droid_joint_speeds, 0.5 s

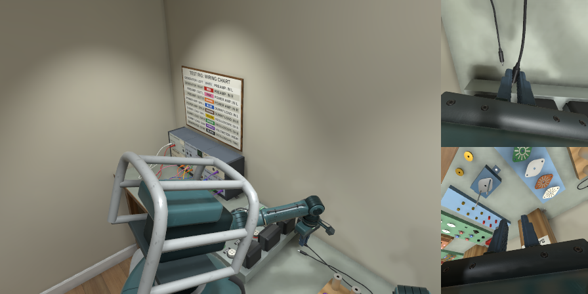R joints 73 27 -60 95 55 -102 58, 553 -122 1062, 37 -3 -93, 5 100 -1, 25. L joints 49 34 -30 67 40 -106 121, 545 381 907, -4 10 -99, -92 -40 0, 11. Torso joints 447. Base. Camera 36 -365 1779, 19 88 -44, 98 -22 -2

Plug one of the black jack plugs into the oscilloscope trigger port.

[0.00, 0.11, 0.05, 0.11, 0.02, 0.00, -0.04, 0.78, -0.04, 0.19, -0.13, 0.39, -0.01, -0.13, -0.41, 1.00, 0.000, 0.000, 0.000, 0.000]
